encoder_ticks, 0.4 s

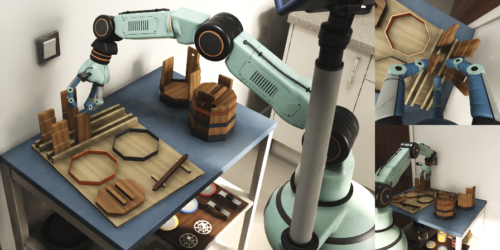R joints -11 52 52 24 64 8, 663 223 161, 6 40 -91, 99 -13 1, 39, tips 0 -27 146, 24 14 146, -24 14 147. Torso joints 303. Base. Camera -325 1044 1079, 47 -64 -61, -77 -63 7
1927,2638,2640,2323,2781,2141,39,0,-27,146,24,14,146,-24,14,147,303,0,0,2048

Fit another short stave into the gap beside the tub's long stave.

1924,2662,2640,2328,2760,2128,15,0,-15,146,14,8,146,-12,7,146,303,0,0,2048
